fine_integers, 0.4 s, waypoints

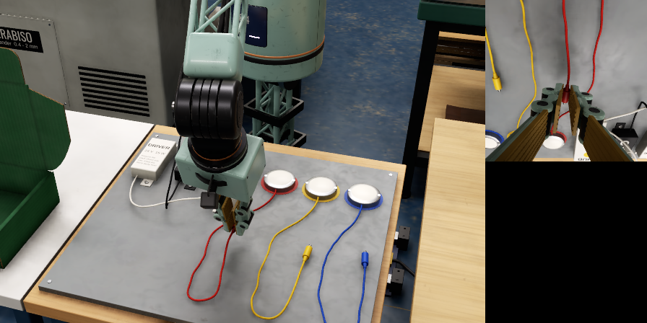R 778 452 67, -34 -15 -93, 26 -96 6, 11. Base. Camera 1480 1013 853, -64 -49 -59, -61 80 -1
77794,45222,6675,29647,3693,-5430,1116,0,0,0

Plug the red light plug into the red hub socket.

74508,43471,11168,28672,-830,-1433,0,1,-3,-1
